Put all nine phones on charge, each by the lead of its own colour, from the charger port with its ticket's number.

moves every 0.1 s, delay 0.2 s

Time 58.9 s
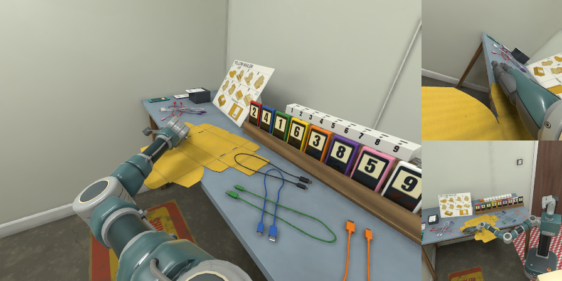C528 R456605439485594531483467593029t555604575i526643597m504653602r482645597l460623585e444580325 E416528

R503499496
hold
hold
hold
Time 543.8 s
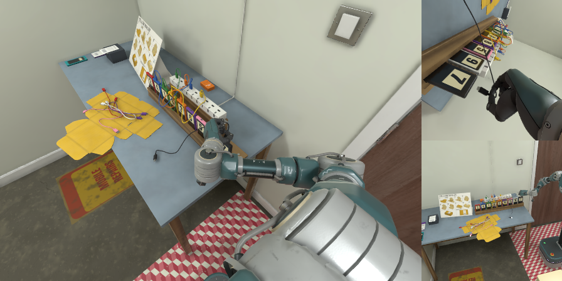C550 R517625368572534561435500576000t517538607i519551608m506545563r490543556l478542551e579604310 E461550

hold
R499500499504502496500
R499500500508505492500
R498500500511507489500
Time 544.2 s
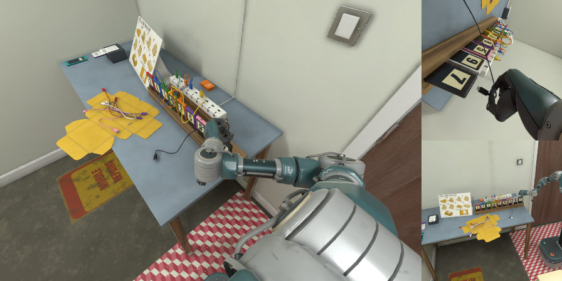C550 R517625369573532561436500577000t517538607i519551608m506545563r490543556l478542550e578605310 E461550

R499500500512508487500
R499501500512508487500e481517496
R499502500511507489500e483518491
R499503500508505492500e487516490
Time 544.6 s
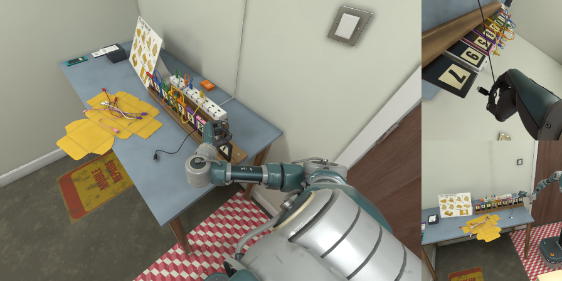C550 R517625369582512557443497582000t517538607i519551608m506545563r490543556l478542550e572609310 E461550

R499504499506503494500
R499503499
R500501499501501499500
hold
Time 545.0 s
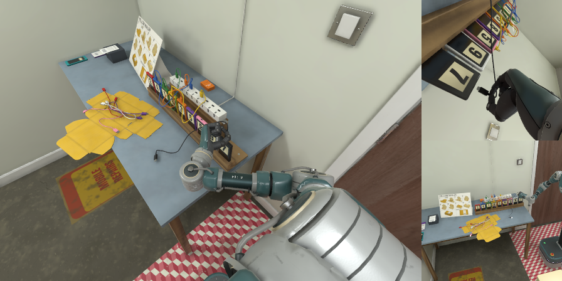C550 R517625369586497551449494586000t517538607i519551608m506545563r490543556l478542550e566616307 E461550

hold
hold
hold
hold
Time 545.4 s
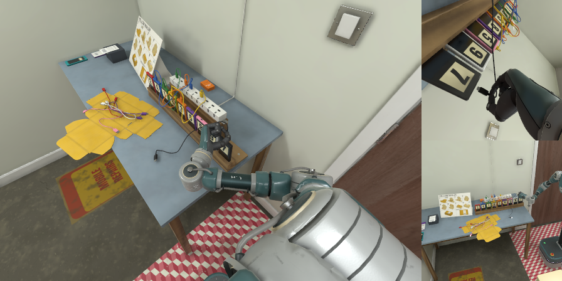C550 R517626369586497551449494586000t517538607i519551608m506545563r490543556l478542550e566616307 E461550

R499500498
hold
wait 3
R499499497505500498500e498507492
R499500496508501496500e496511486
